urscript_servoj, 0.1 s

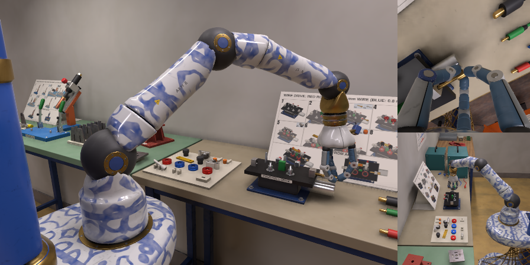R joints 27 45 -23 71 12 61 102, 499 -395 65, 0 -13 -99, -87 -50 6, 9, tips 0 -14 145, 7 4 144, -12 8 145. Torso joints 502. Base. Camera -300 -450 389, 82 52 -26, 53 -85 -2
servoj([0.4653, 0.7881, -0.3950, 1.2377, 0.2084, 1.0701, 1.7872])
rq_move(239)
set_thumb([0.000, -0.014, 0.145])
set_index([0.007, 0.004, 0.144])
set_middle([-0.012, 0.008, 0.145])
set_torso([0.502])
set_base([0.000, 0.000, 0.0000])

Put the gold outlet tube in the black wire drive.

servoj([0.4545, 0.7771, -0.3968, 1.2563, 0.2065, 1.0638, 1.7931])
rq_move(255)
set_thumb([-0.001, 0.001, 0.137])
set_index([0.004, 0.003, 0.142])
set_middle([0.003, -0.010, 0.132])
